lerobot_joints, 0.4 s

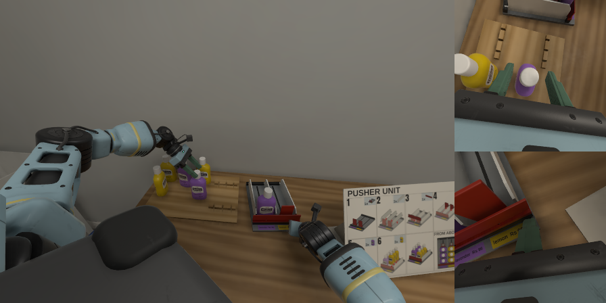R joints 72 -7 -79 48 -151 43 42, 621 114 828, 60 32 -73, 46 -89 -1, 0. L joints 115 79 -122 69 -38 61 -85, 474 554 972, 36 -52 -77, -82 -57 0, 56. Torso joints 486. Base. Head 41 31. Camera 120 59 1433, 64 57 -52, 66 -75 0
{"right_j1.pos": 72.1, "right_j2.pos": -6.8, "right_j3.pos": -79.3, "right_j4.pos": 48.3, "right_j5.pos": -151.3, "right_j6.pos": 42.6, "right_j7.pos": 42.2, "right_grip.pos": 0, "left_j1.pos": 115.1, "left_j2.pos": 78.8, "left_j3.pos": -121.6, "left_j4.pos": 69.1, "left_j5.pos": -37.9, "left_j6.pos": 60.9, "left_j7.pos": -85.1, "left_grip.pos": 51, "t1.pos": 486.4, "forward.pos": 0.0, "left.pos": 0.0, "turn_left.pos": 0.0, "pan.pos": 41.4, "tilt.pos": 31.3}

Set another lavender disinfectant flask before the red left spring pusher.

{"right_j1.pos": 71.9, "right_j2.pos": -7.7, "right_j3.pos": -79.4, "right_j4.pos": 46.0, "right_j5.pos": -150.3, "right_j6.pos": 41.8, "right_j7.pos": 41.2, "right_grip.pos": 0, "left_j1.pos": 110.8, "left_j2.pos": 77.6, "left_j3.pos": -121.3, "left_j4.pos": 67.6, "left_j5.pos": -34.9, "left_j6.pos": 58.2, "left_j7.pos": -88.9, "left_grip.pos": 51, "t1.pos": 485.7, "forward.pos": 0.0, "left.pos": -0.1, "turn_left.pos": 0.0, "pan.pos": 41.3, "tilt.pos": 31.3}
